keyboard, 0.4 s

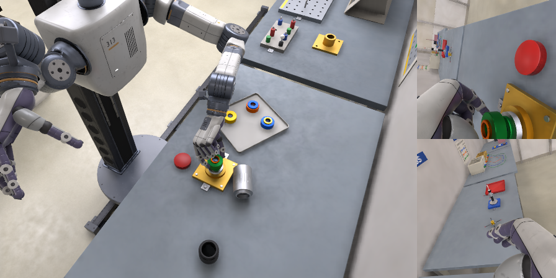R -269 431 263, 66 57 -49, -64 7 -77, 96, tips 15 -12 123, 21 106 124, 4 106 125, -13 107 122, -28 104 102. L 18 775 496, 35 82 -45, 78 0 62, 27, tips 15 -17 124, 15 -74 125, 6 -45 63, -10 -43 56, -22 -42 51. Base. Camera 842, 0 80 60, 100 0 0

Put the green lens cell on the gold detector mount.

L> d2 f11 x15
